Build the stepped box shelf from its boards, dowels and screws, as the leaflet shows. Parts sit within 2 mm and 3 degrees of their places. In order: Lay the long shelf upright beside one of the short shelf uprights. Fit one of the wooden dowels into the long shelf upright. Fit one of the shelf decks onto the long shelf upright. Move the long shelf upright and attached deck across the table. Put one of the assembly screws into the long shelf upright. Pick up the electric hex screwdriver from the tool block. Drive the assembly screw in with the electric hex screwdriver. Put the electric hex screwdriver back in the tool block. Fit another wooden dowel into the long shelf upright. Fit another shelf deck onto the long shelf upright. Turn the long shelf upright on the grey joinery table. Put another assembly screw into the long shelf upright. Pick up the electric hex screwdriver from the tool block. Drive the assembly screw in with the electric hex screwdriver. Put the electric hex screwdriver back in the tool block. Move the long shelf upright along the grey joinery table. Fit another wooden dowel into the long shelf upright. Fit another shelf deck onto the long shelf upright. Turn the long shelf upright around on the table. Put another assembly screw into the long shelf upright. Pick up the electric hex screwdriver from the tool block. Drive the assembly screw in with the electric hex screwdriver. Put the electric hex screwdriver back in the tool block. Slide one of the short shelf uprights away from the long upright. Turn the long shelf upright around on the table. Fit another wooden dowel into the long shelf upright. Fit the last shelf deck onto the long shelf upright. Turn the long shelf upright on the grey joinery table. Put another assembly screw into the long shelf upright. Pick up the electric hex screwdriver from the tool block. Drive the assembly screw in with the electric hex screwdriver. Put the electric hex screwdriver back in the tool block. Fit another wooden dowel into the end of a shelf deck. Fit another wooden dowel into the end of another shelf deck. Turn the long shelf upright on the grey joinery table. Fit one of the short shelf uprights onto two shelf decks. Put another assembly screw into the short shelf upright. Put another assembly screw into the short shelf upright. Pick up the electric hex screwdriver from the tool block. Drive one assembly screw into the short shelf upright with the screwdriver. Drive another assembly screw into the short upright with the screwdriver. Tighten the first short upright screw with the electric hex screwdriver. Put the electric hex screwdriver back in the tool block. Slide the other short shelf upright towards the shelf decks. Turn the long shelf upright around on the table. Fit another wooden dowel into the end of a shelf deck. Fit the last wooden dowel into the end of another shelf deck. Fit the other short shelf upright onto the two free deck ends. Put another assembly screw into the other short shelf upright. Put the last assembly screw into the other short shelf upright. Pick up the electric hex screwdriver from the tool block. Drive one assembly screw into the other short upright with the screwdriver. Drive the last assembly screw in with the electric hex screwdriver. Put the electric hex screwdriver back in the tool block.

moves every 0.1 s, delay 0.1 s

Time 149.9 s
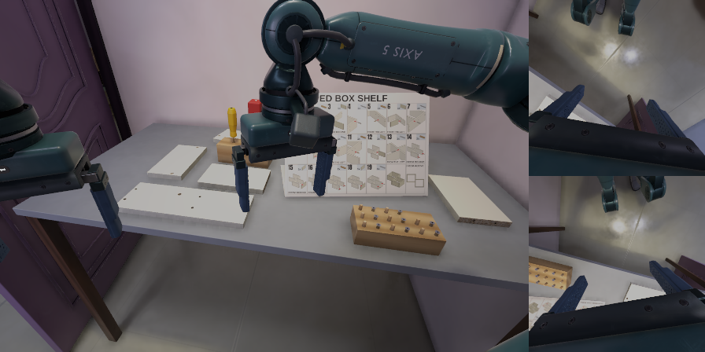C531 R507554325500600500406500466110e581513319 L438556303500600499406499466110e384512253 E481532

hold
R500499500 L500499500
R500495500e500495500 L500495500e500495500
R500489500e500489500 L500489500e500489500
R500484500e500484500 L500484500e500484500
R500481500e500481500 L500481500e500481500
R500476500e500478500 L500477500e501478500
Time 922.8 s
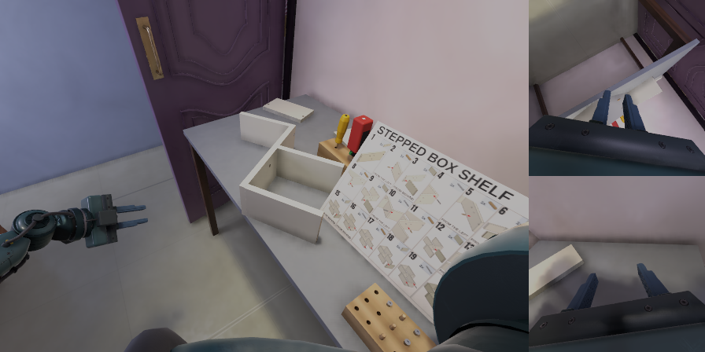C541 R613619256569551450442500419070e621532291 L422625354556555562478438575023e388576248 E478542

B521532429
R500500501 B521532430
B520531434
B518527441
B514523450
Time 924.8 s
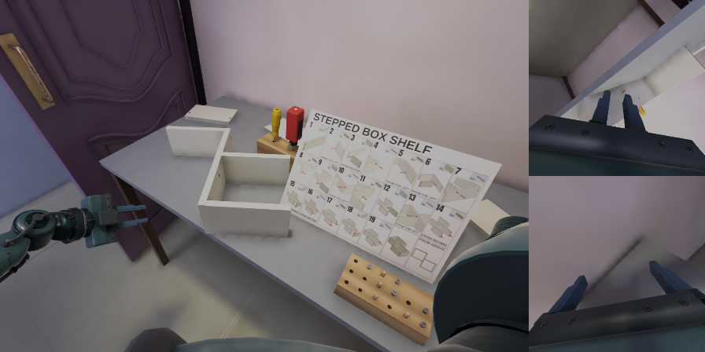C541 R632616274553558438416530456110e616511292 L422626354556555562478438575023e388576248 E478542

R529497550523524494500
R527498551523524495500
R525498552524523495500
R524497553524522496500
R522495553525522496500
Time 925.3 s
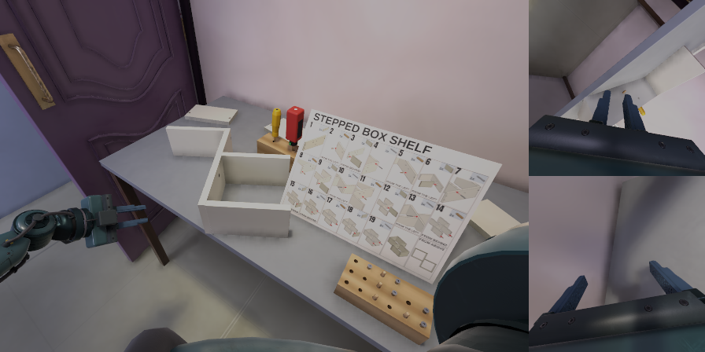C541 R648614304530580448414546521110e618511288 L422626354556555562478438575023e388576248 E478542

R521494553526522496500
R519493552526521497500
R517492551526520497500
R515491550526520497500
R513489547526519498500
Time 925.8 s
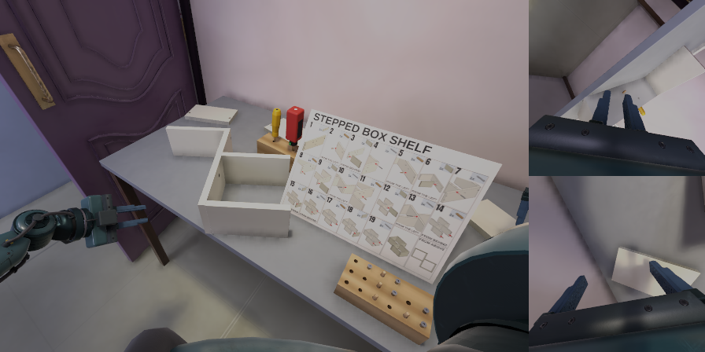C541 R659611333519596481436527572110e621517286 L422626354556555562478438575023e388576248 E478542

R510490537522515498500
R507492526516511498500
R503495514509506499500
hold
hold
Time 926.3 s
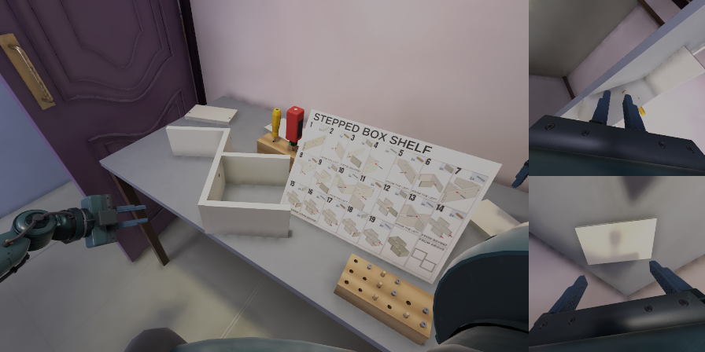C541 R664606350520597509457500590110e621518286 L422626354556555562478438575023e388576248 E478542

hold
hold
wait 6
R502513501
R504527503
R504538504
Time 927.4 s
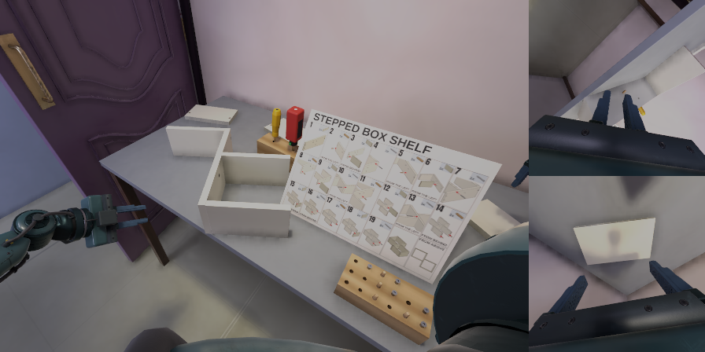C541 R664608351521597510457500590110e622520286 L422626354556555562478438575023e388576248 E478542

R505541505
R505541504
R505537503
R503528503
R501520502
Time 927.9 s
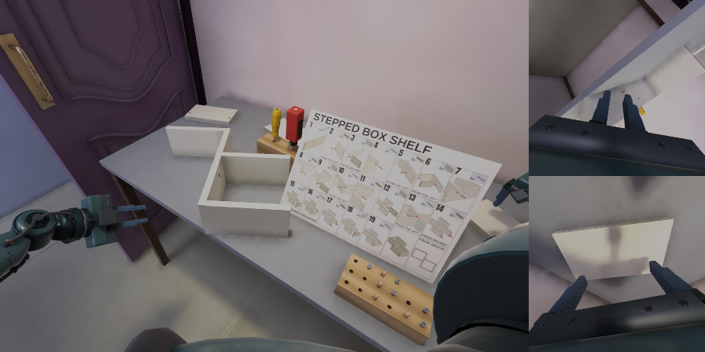C541 R666627352520598509457500590110e622540289 L422626354556555562478438575023e388576248 E478542

R501515501
R501514501
R500514500
R500513500
R500509499
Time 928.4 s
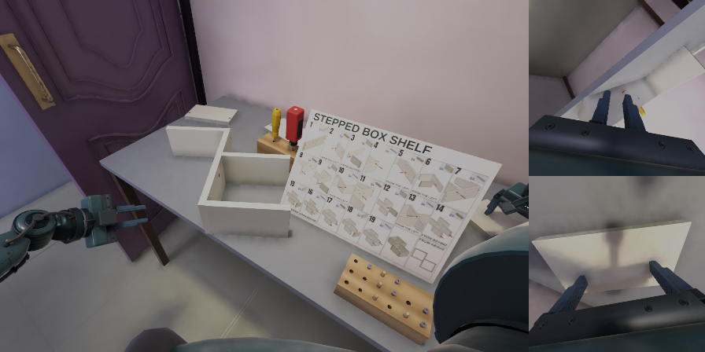C541 R667638353520597510457500590110e621550291 L422626354556555562478438575023e388576248 E478542

R500509499
hold
hold
R495508489499503500500
R489508477499507501500
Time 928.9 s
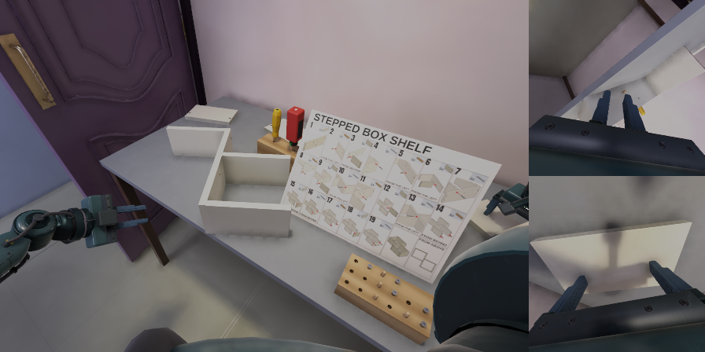C541 R668638354520597510457499590110e621551291 L422626354556555562478438575023e388576248 E478542

R483508469498509502500
R481508467498511503500
R481508466498511503500
R481508466498511503500
R480508466498512503500
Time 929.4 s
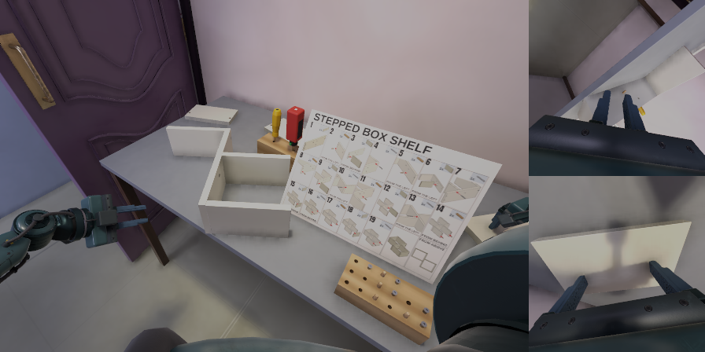C541 R660638339520598506473499596110e623532289 L422626354556555562478438575023e388576248 E478542

R480508466499512503500
R480508466499512503500
R481508467499512503500
R482508470499511503500
R485508474499509503500
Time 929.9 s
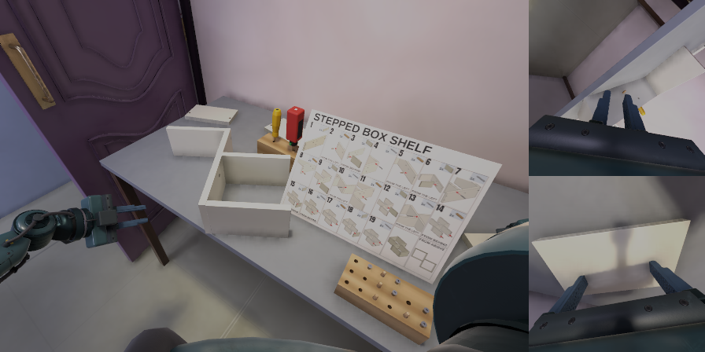C541 R652638324518598502491499600110e620519290 L422626354556555562478438575023e388576248 E478542

R490508483
hold
hold
hold
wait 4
R492508487499506502500
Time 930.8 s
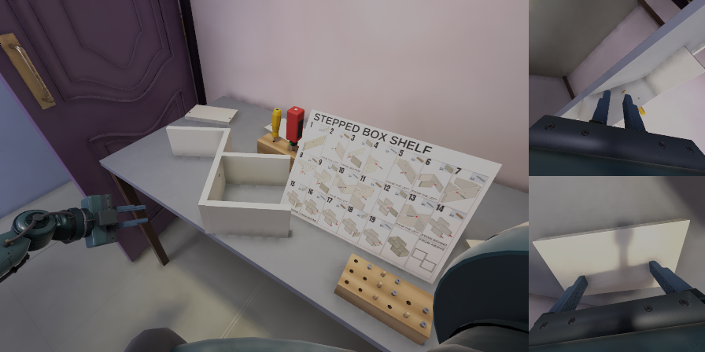C541 R648638318517599501498500600110e619516291 L422626354556555562478438575023e388576248 E478542

R486508478500510502500
R482508471500512502500
R480508468500512503500
R479508466500512503500
R479508466500512503500
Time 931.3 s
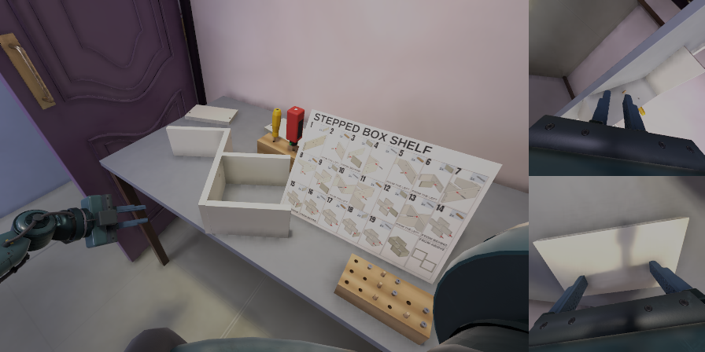C541 R641638307514599498515500599110e617512292 L422626354556555562478438575023e388576248 E478542

R479508466500512503500
R480508466500512503500
R480508466501512502500
R480508468500512502500
R482508471501511502500
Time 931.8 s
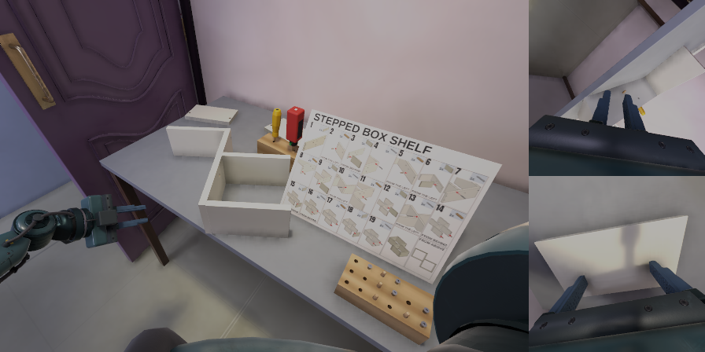C541 R632638292510599497532500595110e614509294 L422626354556555562478438575023e388576248 E478542

R485506476501509502500
R491497485500506502500
R496484493
R500471498
R499463500500501499500
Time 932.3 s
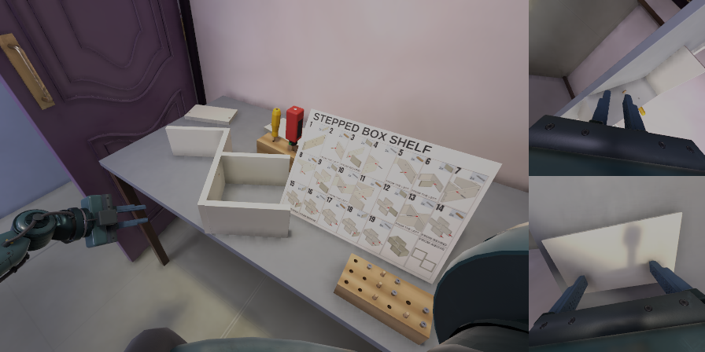C541 R626633282507600496544500590110e613505291 L422625354556555562478438575023e388576247 E478542

R498453500
R497447501
R497453500
R497465499
R499482500
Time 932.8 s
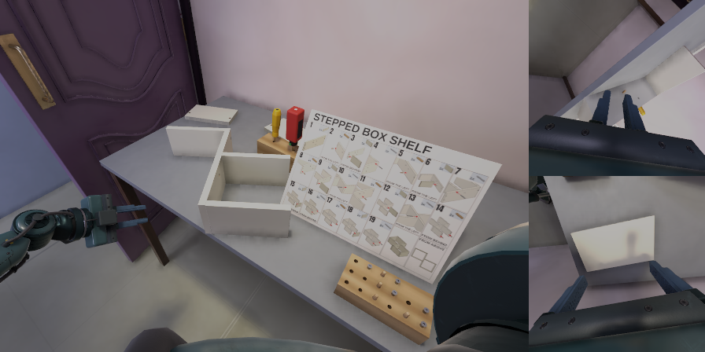C541 R625609283508600496544500590110e605483272 L422625354556555562478438575023e388576248 E478542

R500494501
hold
hold
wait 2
R500501500
R501501500
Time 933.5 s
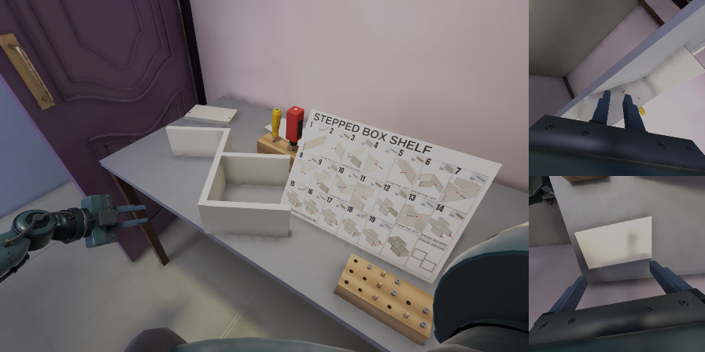C541 R625606283508600496544500590110e603480267 L422625354556555562478438575023e388576248 E478542

hold
hold
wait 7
B501503499
B503508497
B504513495
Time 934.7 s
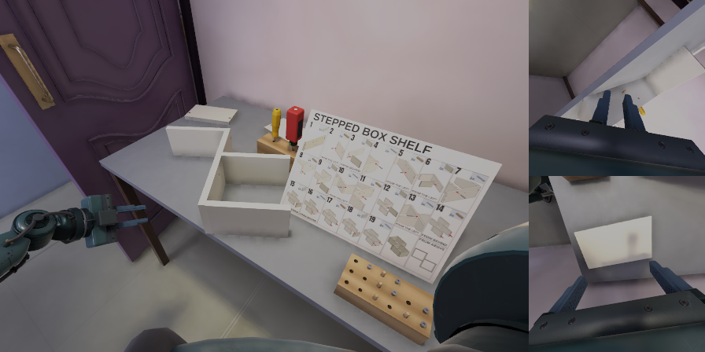C541 R625606283508600496544500590110e603480267 L422625354556555562478438575023e387576248 E478542

B506517493
B507521492
B508524490
B509528489
B511531488
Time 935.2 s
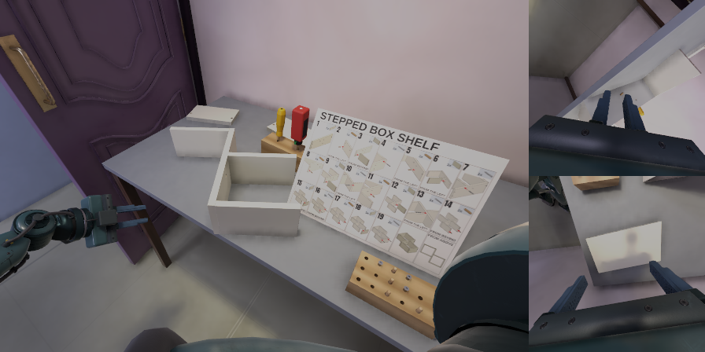C541 R625606283508600496544500590110e601480266 L422625354556555562478438575023e386576248 E478542

B512533487
B512534486
B512536486
B513537486
B513538485
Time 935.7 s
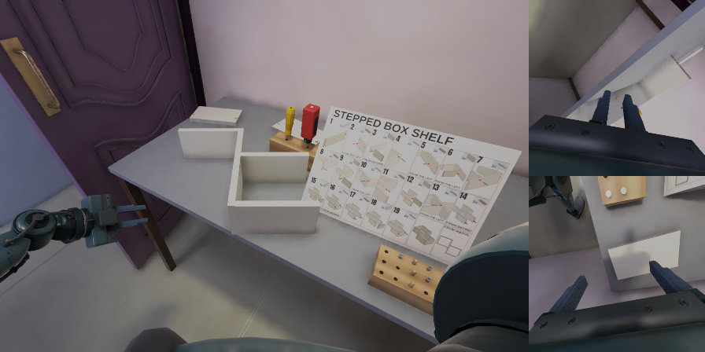C541 R625606283508600496544500590110e603480267 L422625354556555562478438575023e388576248 E478542

B513538485
B513537485
B513535486
B512534487
B511532488
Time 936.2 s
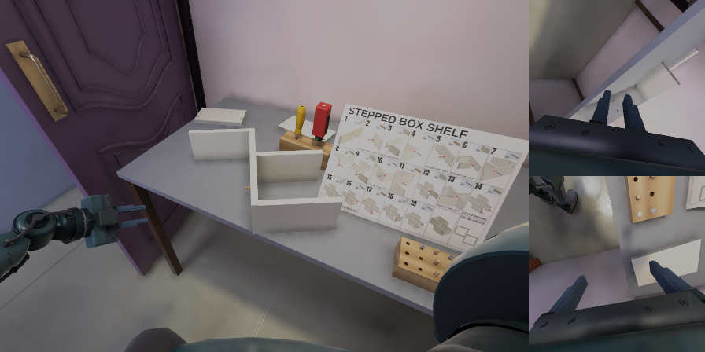C541 R625606283508600496544500590110e603480267 L422626354556555562478438575023e388576248 E478542

B510529488
B509525490
B508522491
B506519493
B505515494
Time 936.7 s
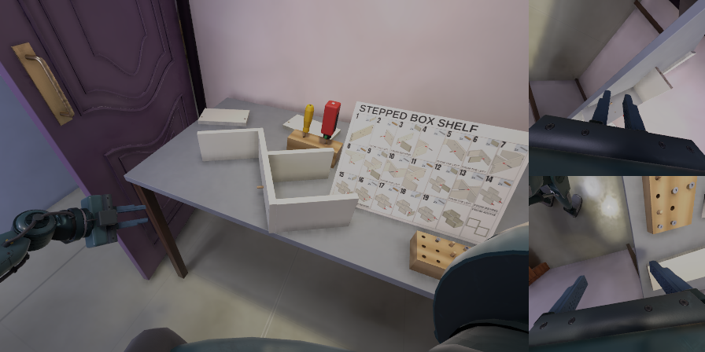C541 R625606283508600496544500590110e603480267 L422626354556555562478438575023e388576248 E478542

B503510496
B502506498
hold
hold
hold
